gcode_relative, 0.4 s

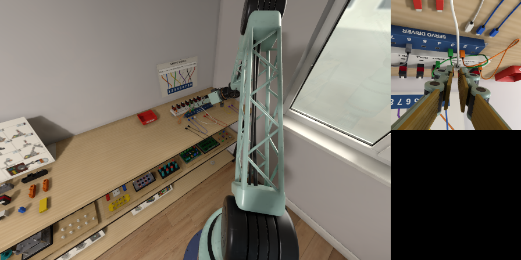R 831 -460 120, 74 30 -60, -24 95 18, 11. Base. Camera 47 160 752, 59 -44 -68, -60 -80 0

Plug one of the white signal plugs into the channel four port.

G91 G1 X28.4 Y-5.9 Z10.9 A-2.3 B12.8 C7.7 S0.0
